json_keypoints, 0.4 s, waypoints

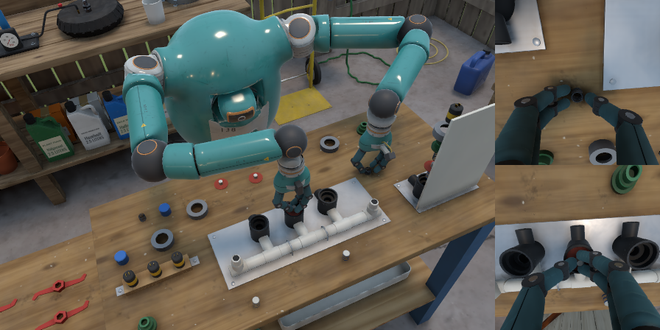R 485 10 923, 0 2 -100, 0 100 2, 0, tips 0 -9 145, 12 7 146, -12 7 146. L 422 285 874, -1 -1 -100, -12 -99 1, 21, tips 0 20 145, 12 -19 146, -12 -18 146. Base. Camera 1012 -249 1725, -65 19 -73, 37 93 -9
{"right": {"points": [484.9, 6.9, 1043.3, 484.9, -0.3, 923.1, 484.9, 19.7, 923.6], "thumb": [0.0, -8.9, 144.7], "index": [11.5, 6.6, 146.0], "middle": [-11.5, 7.3, 146.0]}, "left": {"points": [422.8, 287.2, 994.4, 419.5, 265.1, 874.8, 424.6, 305.9, 874.1], "thumb": [0.0, 19.7, 145.4], "index": [11.5, -18.6, 146.3], "middle": [-11.5, -18.4, 146.5]}, "base": [0.0, 0.0, 0.000]}

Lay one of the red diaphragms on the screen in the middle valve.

{"right": {"points": [484.9, 6.9, 1040.3, 484.9, -0.3, 920.1, 484.9, 19.7, 920.6], "thumb": [0.0, -2.0, 141.4], "index": [11.5, 1.4, 143.6], "middle": [-11.5, 0.7, 143.2]}, "left": {"points": [422.5, 287.3, 989.2, 419.3, 265.3, 869.5, 424.3, 305.8, 868.9], "thumb": [0.0, 17.9, 145.5], "index": [11.5, -17.2, 146.3], "middle": [-11.5, -16.6, 146.5]}, "base": [0.0, -0.2, 0.000]}
